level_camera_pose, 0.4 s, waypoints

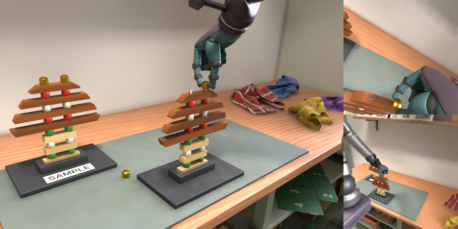R 85 146 643, 0 100 0, -42 0 91, 2, tips 7 34 124, 24 57 125, 7 45 70, -10 42 62, -22 41 56. Base. Camera 394, 1 33 94, 100 -4 0
R521536411500600500458500591002t500500500i500500500m500500500r500500500l500500500 B500500500

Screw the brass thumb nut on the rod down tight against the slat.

R521536411500600500458500591000t510507497i494495497m500500499
